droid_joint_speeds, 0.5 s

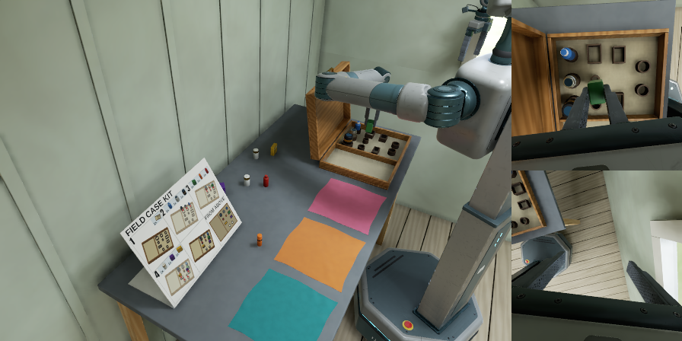R joints 148 89 -124 112 -79 112 -155, 404 -565 401, 0 0 -100, 0 -100 0, 128. L joints 81 12 -98 103 73 -75 34, 531 -78 132, 9 -14 -99, -86 -50 -1, 29. Torso joints 795. Base. Camera -423 1299 1045, 64 -47 -61, -59 -81 0

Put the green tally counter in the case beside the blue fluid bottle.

[0.00, 0.00, 0.00, 0.00, 0.00, 0.00, 0.01, 0.00, -0.06, -0.27, 0.00, -0.45, 0.05, 0.06, -0.34, 0.81, 0.000, 0.000, 0.000, 0.000]
